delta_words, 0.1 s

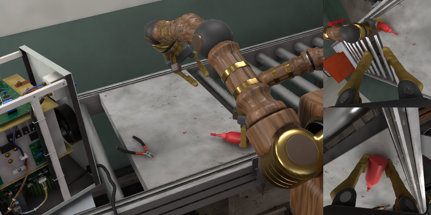R 196 855 1106, -4 100 2, -38 0 -92, 38. L 51 604 1129, 57 82 6, -80 57 -17, 30. Camera 876, -6 53 85, 99 11 0

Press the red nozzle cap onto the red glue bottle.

R right 0 tipaway 0 close 14 L right 0
